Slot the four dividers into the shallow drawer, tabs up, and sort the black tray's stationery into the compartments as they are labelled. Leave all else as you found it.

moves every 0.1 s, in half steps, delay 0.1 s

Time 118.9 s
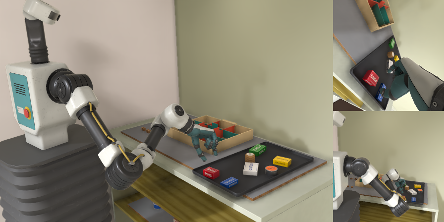C517 R533645579534587465572499569033t515513624i516580626m506543574r490541566l479539560e458626515

R499554504499498501500
R499558504
R499552504500498500500
R497542503
R499522501
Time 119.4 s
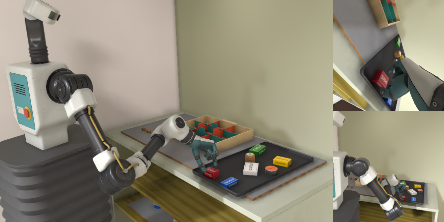C517 R533658579534588465572500570033t515513624i516580626m506543574r490541566l479539560e450633520

hold
hold
hold
Rt500506500i500495500
hold
Ri500495500
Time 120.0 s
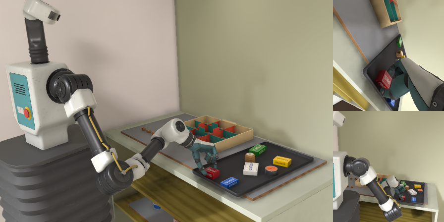C517 R533659579534588465572500570028t515517624i516576626m506543574r490541566l479539560e449633520

Rt500504500i500495500
Rt500504500i500495500
Ri500495500
Rt500504500i500494500
Rt500503499i500496499r500500499
Rt500508499i500492498m500500498r500500497l500500498
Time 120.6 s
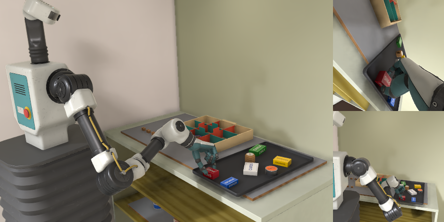C517 R533659579534588465572500570021t515521625i515571626m506543574r490541566l479539560e449633520

Rt501512498i501489497m500500497l500500497
R500484503m500500497r500500497
R500460503t501513497i502488497m500500497r500500497l501500497
R499430507500498500500m500500497
R496406510500496500500m500500497r500500497l501501498
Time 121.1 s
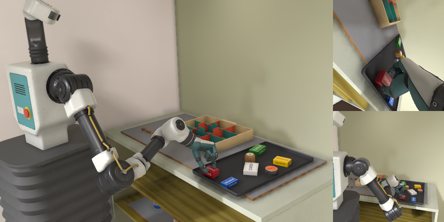C517 R533657579534588466572500570020t515522624i515570625m507543571r490540562l479539557e451632519

R489408534500488500500t500512498m500500497r500500497l500500498
R482438569500476500500
R475474599499464501500m500500497r499501497l500500498
R473492613499460501500
R471498615500458500500m500500497l500501498
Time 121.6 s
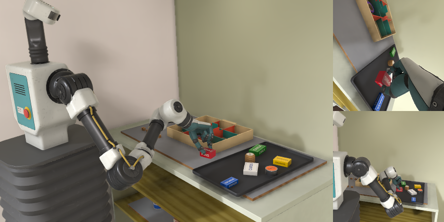C517 R530641592539588472558500581020t515522624i516569625m507544566r490541558l479540553e454637536

R473498613500458500500
R474500609500458500500m500501498r500501499l500501499
R473498608500460500500
R471500609501458499500
R471498609501458499500t502512498r500501499l500501499
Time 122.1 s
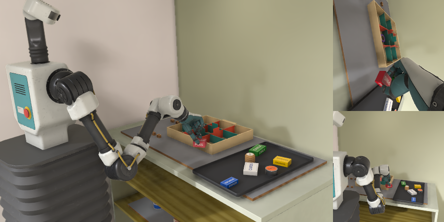C517 R524641620546588486527500596020t515522624i516569625m507544563r490542556l478541551e447642565

R473498611500458500500
R473498611500458500500
R474498609500460500500
R474498609501460499500
R474498609500460500500
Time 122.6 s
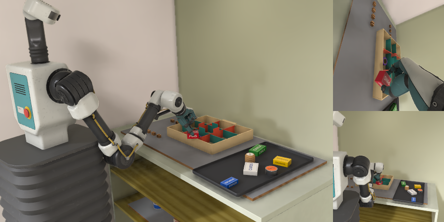C517 R519642647548588503493501600020t516522625i516569625m507545563r490543556l478542551e444637586

R473498608501458501500
R471498609501458501500
R473498608503458500500
R473498608501460499500
R477496603501460499500
